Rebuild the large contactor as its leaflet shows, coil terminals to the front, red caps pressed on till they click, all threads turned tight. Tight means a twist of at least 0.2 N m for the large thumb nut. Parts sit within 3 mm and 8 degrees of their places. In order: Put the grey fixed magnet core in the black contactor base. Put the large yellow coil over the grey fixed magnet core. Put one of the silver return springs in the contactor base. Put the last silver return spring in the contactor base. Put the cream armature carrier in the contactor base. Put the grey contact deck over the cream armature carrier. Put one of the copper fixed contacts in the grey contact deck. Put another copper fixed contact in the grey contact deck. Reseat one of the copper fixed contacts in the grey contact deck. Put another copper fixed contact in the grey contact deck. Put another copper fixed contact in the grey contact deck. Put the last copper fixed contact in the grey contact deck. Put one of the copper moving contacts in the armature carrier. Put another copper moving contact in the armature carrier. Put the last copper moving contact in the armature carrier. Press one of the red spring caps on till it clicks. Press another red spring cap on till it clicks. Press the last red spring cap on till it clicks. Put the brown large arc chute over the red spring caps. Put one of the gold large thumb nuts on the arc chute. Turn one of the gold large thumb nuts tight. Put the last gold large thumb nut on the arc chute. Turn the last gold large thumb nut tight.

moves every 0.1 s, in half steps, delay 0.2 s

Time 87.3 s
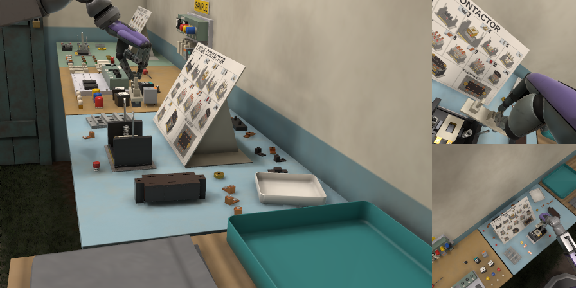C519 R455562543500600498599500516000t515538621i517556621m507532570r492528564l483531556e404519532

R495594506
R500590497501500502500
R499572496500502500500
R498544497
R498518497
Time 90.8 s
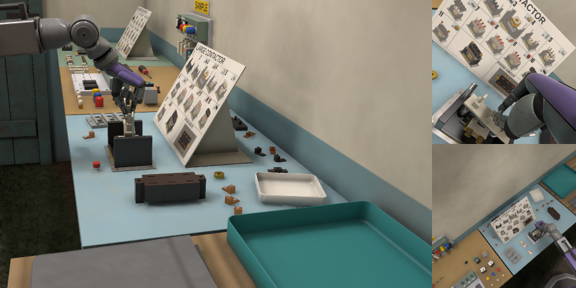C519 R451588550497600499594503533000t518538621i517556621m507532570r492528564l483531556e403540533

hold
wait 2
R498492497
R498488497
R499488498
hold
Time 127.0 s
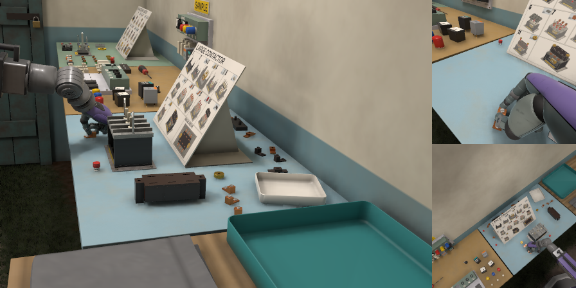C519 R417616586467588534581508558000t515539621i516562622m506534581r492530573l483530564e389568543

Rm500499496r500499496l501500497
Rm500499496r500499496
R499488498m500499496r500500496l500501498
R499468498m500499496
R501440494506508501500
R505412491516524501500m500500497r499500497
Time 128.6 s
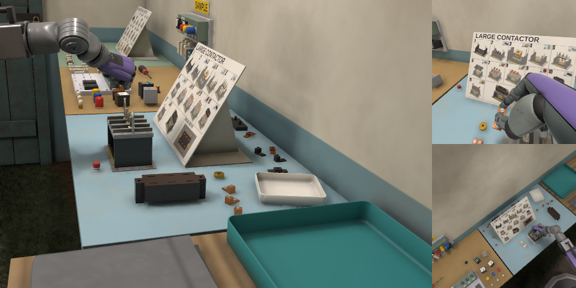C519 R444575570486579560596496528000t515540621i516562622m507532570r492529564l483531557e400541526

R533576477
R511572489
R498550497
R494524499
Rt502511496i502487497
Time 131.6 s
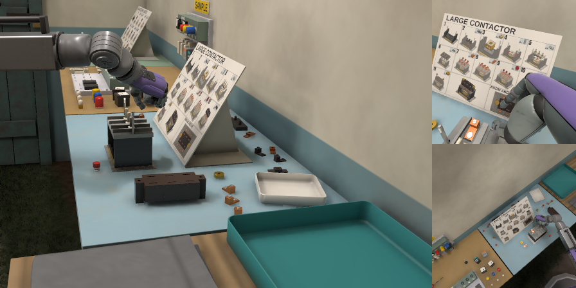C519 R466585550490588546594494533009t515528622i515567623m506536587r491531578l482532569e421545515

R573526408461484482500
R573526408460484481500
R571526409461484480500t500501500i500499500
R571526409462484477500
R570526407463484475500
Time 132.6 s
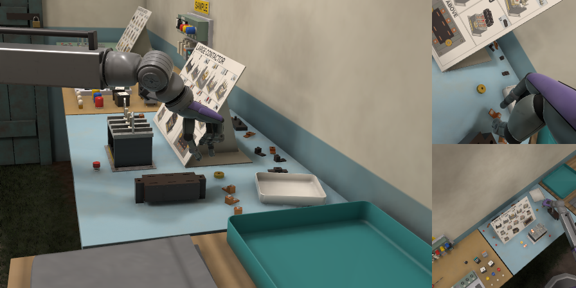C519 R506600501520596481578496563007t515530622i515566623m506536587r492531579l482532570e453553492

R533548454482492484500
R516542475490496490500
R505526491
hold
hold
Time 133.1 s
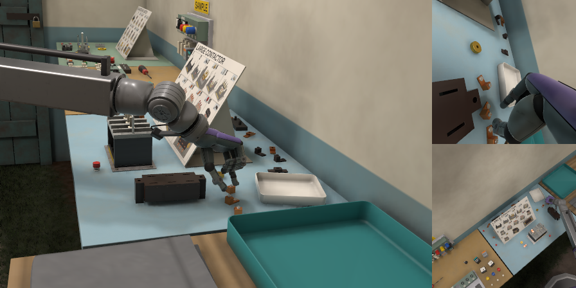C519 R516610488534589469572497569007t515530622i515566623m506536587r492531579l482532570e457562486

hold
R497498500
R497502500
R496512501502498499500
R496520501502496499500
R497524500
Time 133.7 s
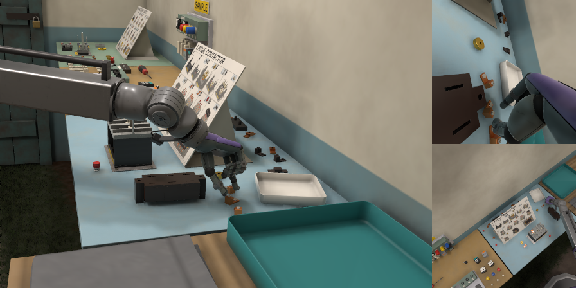C519 R516611488535588468572497569007t515530622i515566623m506536587r492531579l482532570e456565486

R497518500500498500500t500501501i500497500
R497510500t500504500i501495499
hold
Rt500505500i500498500
Rt500504500i499503500
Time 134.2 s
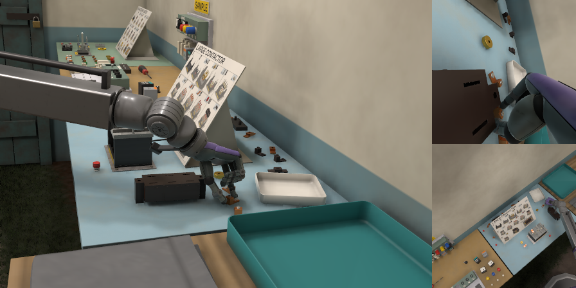C519 R516616488535588469571496571004t515531622i516563622m506536587r492531579l482532570e456568485

Rt500504500
Rt500504500i500499500
Rt500504500i501496499
Rt500504500i501495499
Rt500502499i500498500r500500499
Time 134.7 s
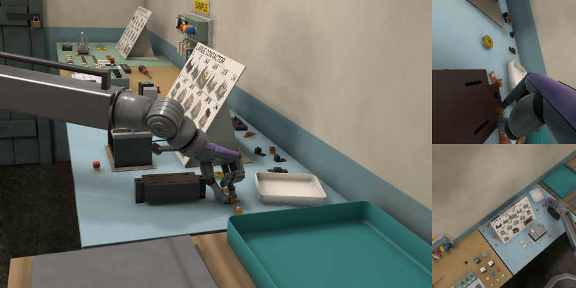C519 R516616488535588469571496571000t515537622i516563622m506536587r492531579l482532570e456569485

Rt501508497i501493499m500499498r500499497l501500499
Rt502513494i502487497m500498496r500499496l501499496
Rt501514494i502485496m500498496r500499496
Rt501516494i502485496m500498496r500499496l502499496
Rt502517493m500498496r500499496l502500496
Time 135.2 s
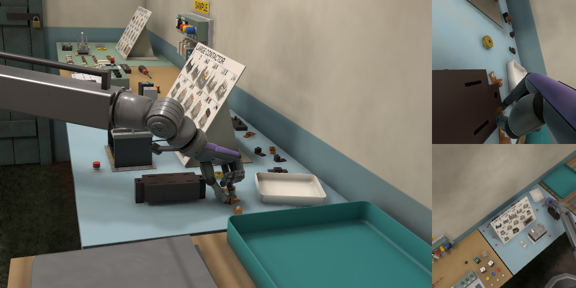C519 R516616488535588469571496571000t516538622i516560622m506535584r492531576l482532568e456569485

Rm500498496r500499496l501500496
Rt502516493i502487496m500499496r500499496l501499496
R499496498m501499496r500499496l500499496
R499484498m501499496r500499496l500500496
R499464498t502516494m500499496r500499496
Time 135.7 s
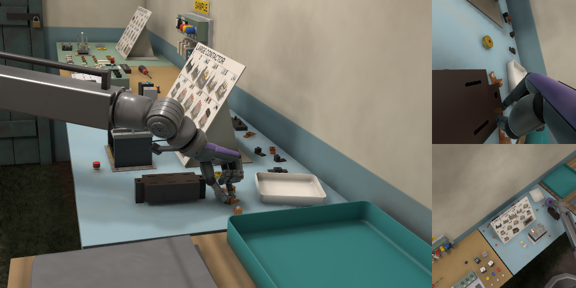C519 R516616488535588469571496571000t515538622i516560622m506533579r492529571l484531561e456569485

R486444508501502502500m500499496r500499496l500500498
R466432524500506503500m500499496r500500496
R441430541501512504500m500499496
R421432554502514506500
R410440563503516508500m500500497r500501498
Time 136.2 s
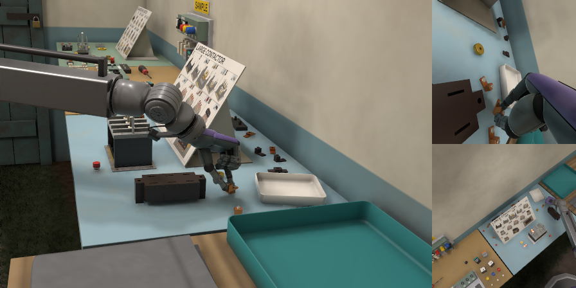C519 R512605491534589468572497569000t515539622i516561622m507532574r492528566l483531557e451557490

R405446567502518509500
R402450569502518509500
R402450569503518510500
R400450568503518510500
R400450568503520510500
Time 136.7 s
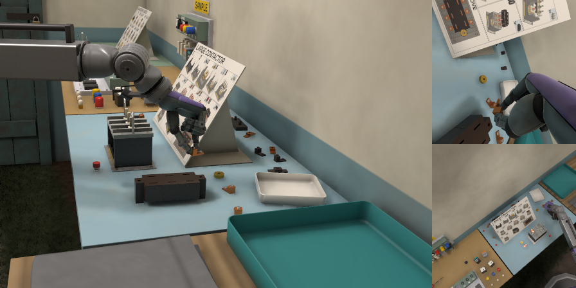C519 R489592506524591466582500558000t515539622i516561622m507532571r492529565l483530557e430544507

R402448566505518509500
R403448568505518509500
R403450568505518509500
R403450568505518509500
R407466563505518509500
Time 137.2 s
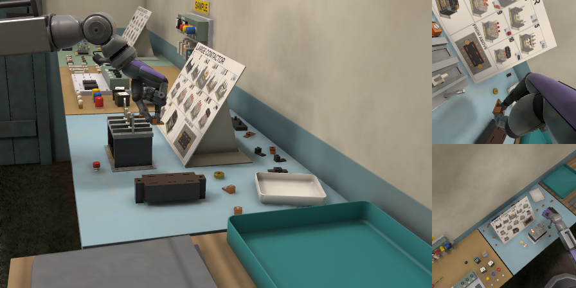C519 R465580523512593466590505544000t515539622i516561622m507532571r492529565l483530557e409533524

R416490555503516508500
R438528544502512506500
R459564529504508505500
R480578513502504503500
R492568503
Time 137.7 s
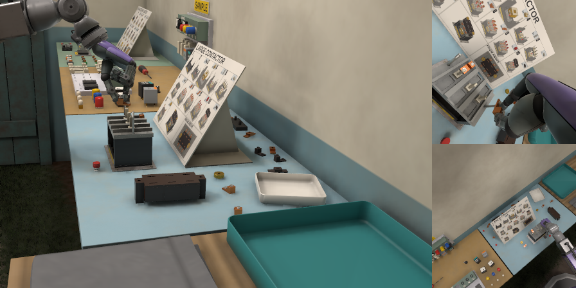C519 R445578537503595468594508532000t515539622i516561622m507532571r492529565l483530557e395534536

R499542498
hold
hold
hold
R498504497499502498500
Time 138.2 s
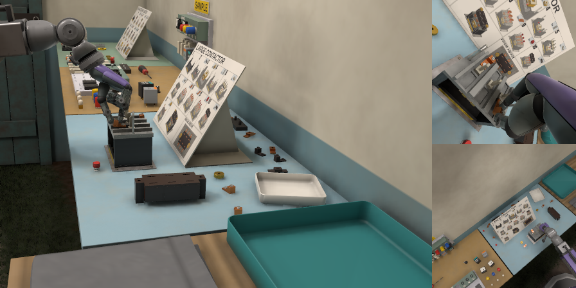C519 R444590538501595469594509532000t515539622i516561622m507532571r492529565l483530557e394542536

R496508495499502496500
R498510497
R498508497
R499506498
hold
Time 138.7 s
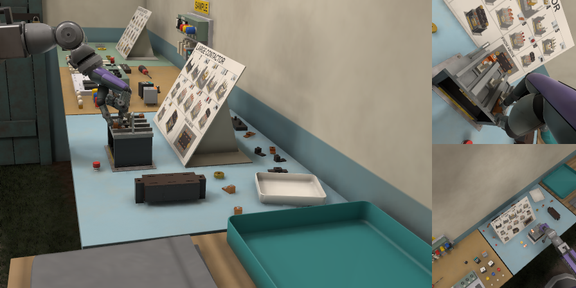C519 R444592538503595468595507531000t515539622i516561622m507532571r492529565l483530557e393544536

R502500499
R504500499502502499500
R499502498504502489500
R495502496507502479500
R492502493
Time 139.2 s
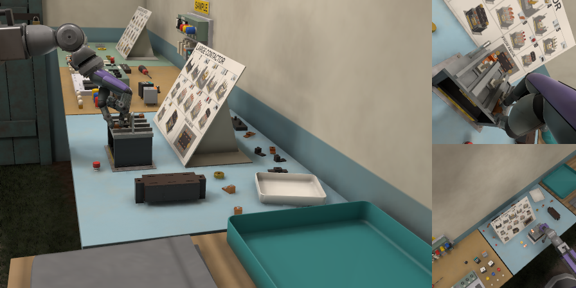C519 R444593538505595469595505530000t515539622i516560622m507532571r492529565l483530557e392545536

R497500492501500492500
R498502497489500493500
R497504502478500492500
R495506506475500491500
R498506507479500493500
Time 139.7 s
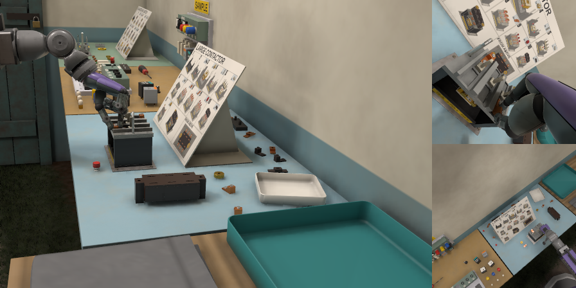C519 R444594537514592465595497530000t516539622i516561622m507532571r492529565l483530557e387548537

R498502504
R498500501494500499500
hold
hold
Rt502512495i502489497
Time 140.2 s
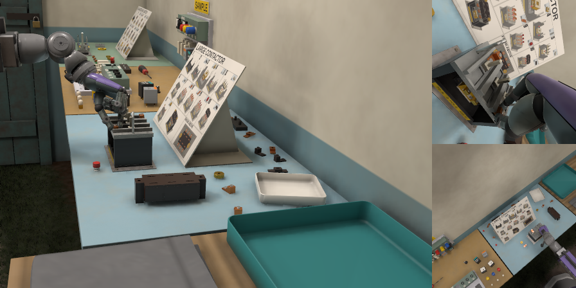C519 R444594538517588456595497530000t515539622i516561622m507532571r492529565l483530557e386550541

Rt501504498i501496499
Rt500499500i500501500r500500499
Rr500500499
Rt500499500r499500500
R500500497t500499500i500501500r499500500
R502500499t500497500i499503501r500500499
Rt500497500i499504501r500500499
Ri499504501
R500500497i499503500
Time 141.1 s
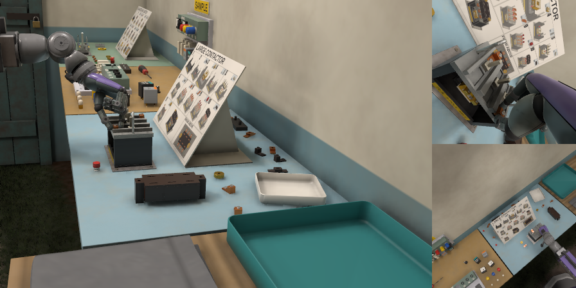C519 R444594538517588456595497530000t515535622i515565623m507532571r492529565l483530557e386550542

hold
Ri500502500
R498488497t500497500i500504500m500500503r500500503l500500502
R498464497t500496500i500504500m500502506r500500505l500501508
R500446500503500500500t500496500i500502500m500501506r499502509l500500506
R504442502510500503500i500499500m499503511l500500506
R512454509522498506500i500497500r499502506l500501506
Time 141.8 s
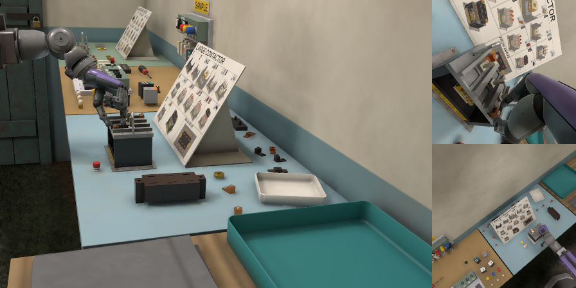C519 R444589538517588456595497530006t515531622i515569623m507533576r492529571l483531562e386546541

R518472516536496510500i500497500m500502507r500501504l500502507
R525486526552496515500
R531488529563494519500i500499500m500501503r500500501
R536488533572494520500
R537488535574492521500
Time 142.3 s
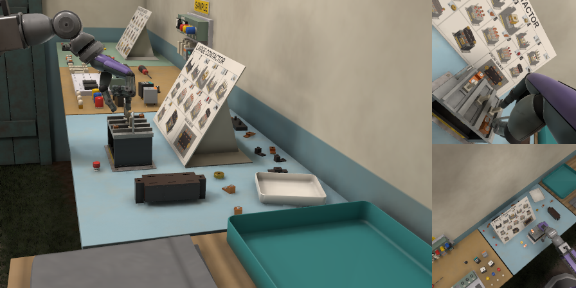C519 R449583545508599488595496532006t515530622i515566623m507535585r491531578l482532569e395537534

R537494535574494521500
R534504534570494521500
R529520528560494519500
R522538521547496514500
R513538513529498508500
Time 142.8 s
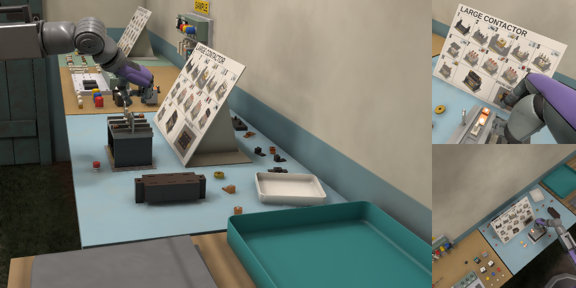C519 R457583556489589544594494534006t515530622i515566623m506536587r491531578l482532570e412543520

R505522506515500503500
hold
R498500497
hold
hold
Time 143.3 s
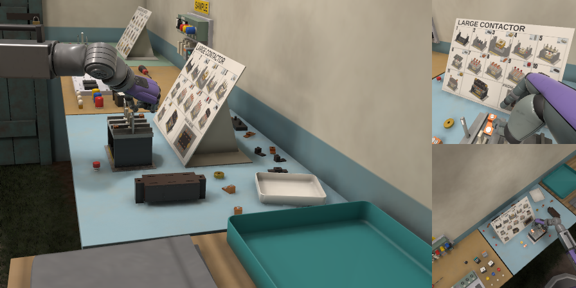C519 R458588558486582556594493534006t515530622i515566623m506536587r491531578l482532570e416551517

hold
R496504511498498504500
R494512522497496510500
R494516525497496510500
R495514516501496507500
R496516508
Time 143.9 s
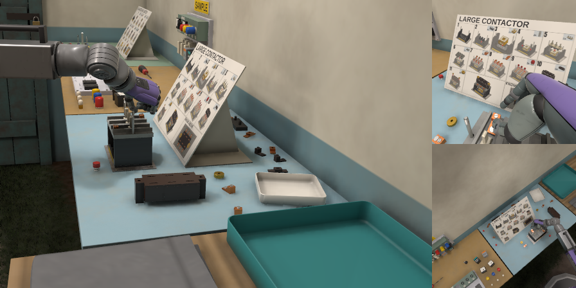C519 R458590561481582554593498536006t515530622i515566623m506536587r491531578l482532570e417552520

R498518501t500502500i500498500
R499514498t500505500i500495499
hold
Rt500505500
Rt500504500i500502500
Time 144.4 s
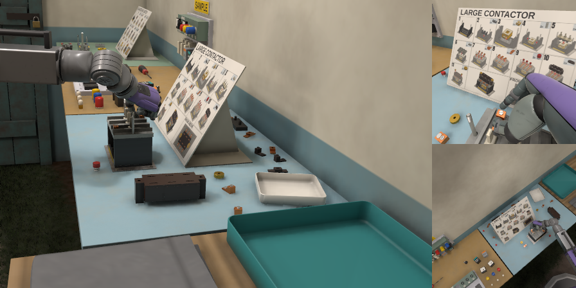C519 R457594562479581554593499537001t515533622i516562622m506536587r491531578l482532570e418555521

Rt500504500
Rt500505500i500503501
Rt499500500i500503501
Rt500499500
Ri500498500
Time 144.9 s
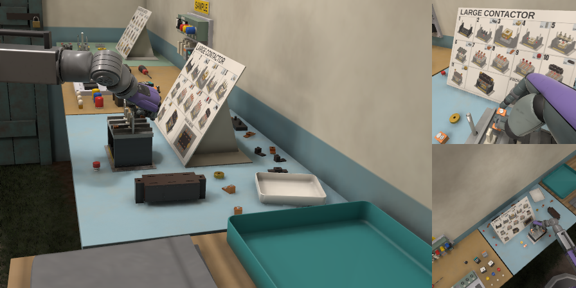C519 R457594562479581554593499537000t515538622i516565623m506536587r491531578l482532570e418555520

Ri500495499
hold
Ri500496500
Rt500505498i500499500m500500499
Rt500508497i500497499m500499496r500499496l501499498
Rm500498496l501499496
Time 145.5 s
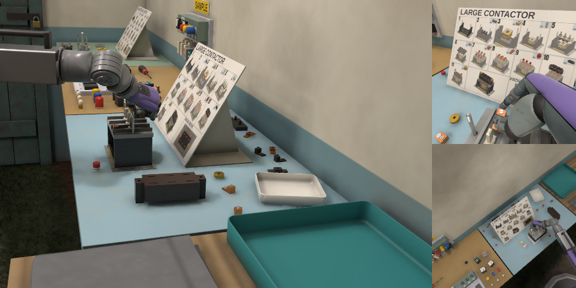C519 R457594562479581554593499537000t516536622i516562622m506536587r491531578l482532570e418555521

Rt500507498i501494499m500498496r500499496
Ri501493499m500498496r500499496l501499496
Ri501492499m500498496r500499496l501500496
Rm501499496r500499496
Rm501499496r500499496l501500497
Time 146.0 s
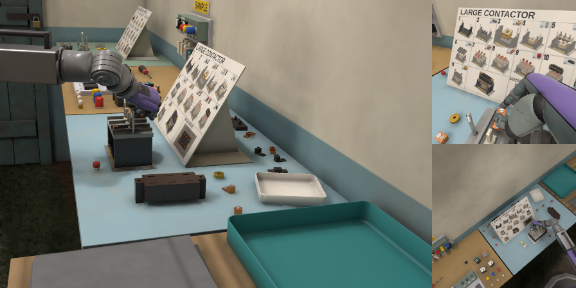C519 R457594562479581554593499537000t515539622i516562622m506534582r492530573l483531564e418555521

Rt501507498i501494499m500499496r500499496l501500497
R499488498m500499496r500499496
R499472498
R496454498499500498500m500500497r500500497
R494444499494502495500
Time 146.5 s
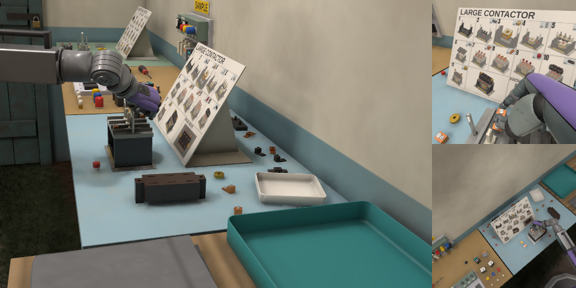C519 R457593562479581554593499537000t515538622i516561622m507533577r492528569l483531560e418554521

R493444501487506487500
R491458502481510482500
R491484502481510482500
R494514502487506487500t501508497m500500499r500501498
R496538501m500500498
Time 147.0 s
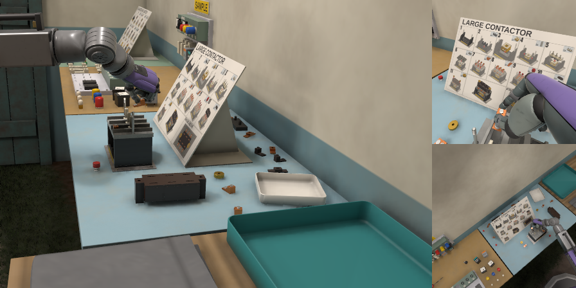C519 R457582562489588547594494533000t515538622i516561622m507533574r492528567l483531559e411543525

R497546500r500500497
R499538498r500500497l501500500
hold
hold
hold
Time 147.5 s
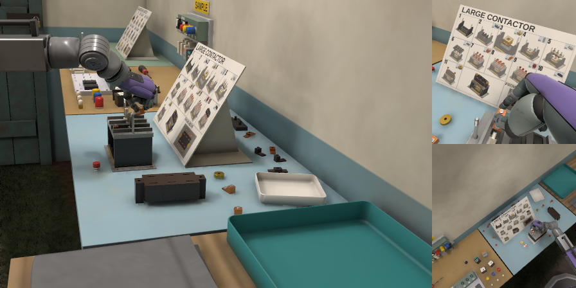C519 R457590563493590544595492531000t515538622i516561622m507533572r492529566l484531558e410550526

R499502498497500502500
R499506498495500506500
R499508498
R499508498
R499504498500498500500
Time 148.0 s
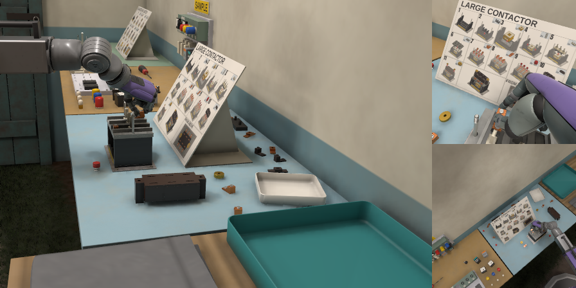C519 R457592563491590542595495532000t515538622i516561622m507533572r492529566l484531558e411550527

R499500498
R495498496
R495498496500500503500
R498500497496502511500
R503502500495502519500
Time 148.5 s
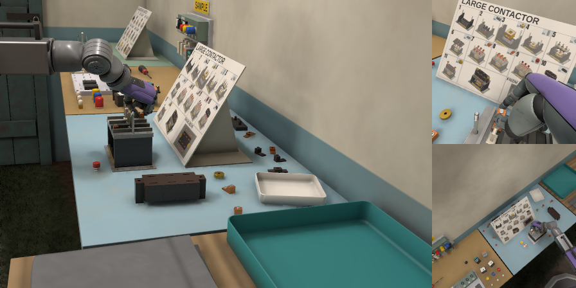C519 R456593562490590541595496532000t515538622i516561622m507533572r492529566l484531558e411551527

R502502503495502516500
R501500504499500508500
R499500498511500504500
R499502493522500506500
R501506489523500507500
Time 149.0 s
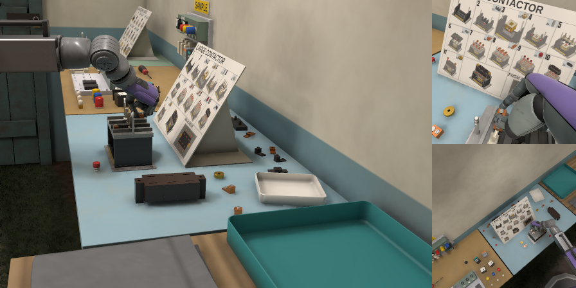C519 R456594563481590540595506531000t515538622i516561622m507533572r492529566l484531558e415549528

R503504490521500507500
R499502493514500505500
hold
Rt501508497i501493498m500500499r499500497
R499498498i501492498l500501500
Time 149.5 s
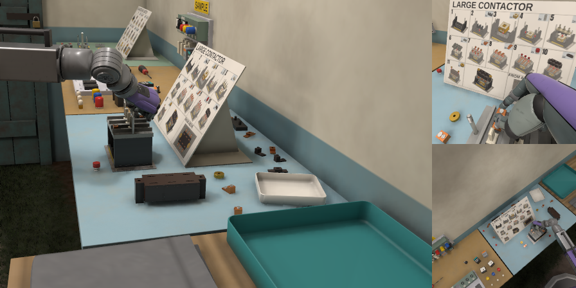C519 R457595562477581553594506532000t516539622i516561622m507533572r492529566l484531558e418554522

Rm500500498
Rt500504499i500496499m500500499r500500499l500500501
Rt499500500i500500501m500500501r500500501l500499501
Rt500499500
Rt500499500i500501500
Rt500498500l501500500
Rt500498500i500501500
Rt500495500i500503500
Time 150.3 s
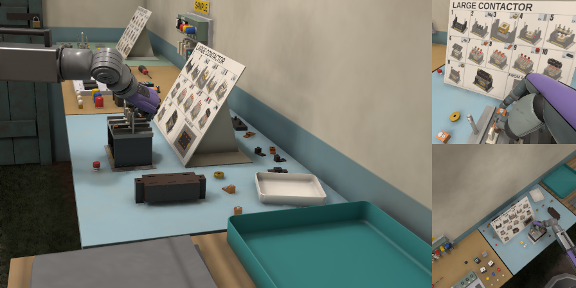C519 R457595562477581553594506532000t516537622i516563622m507533572r492529566l483531558e418554522

hold
Rt500495500i500501500
Rt499496501i500499500
R499498498
R502498499
R503500500
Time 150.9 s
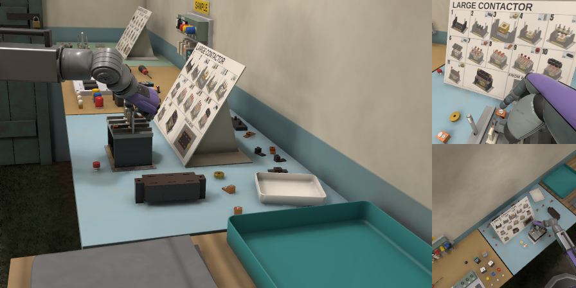C519 R457595562477581553594506532001t517533622i516564623m507533572r492529566l483531557e418554522

Rt498499500
Rt498500500
Rt498501500
Rt498502500
R499496498t498501500i500501500
R500476497
R499452498t498501499
R495436506t500498500m500501503r500500503l500500505
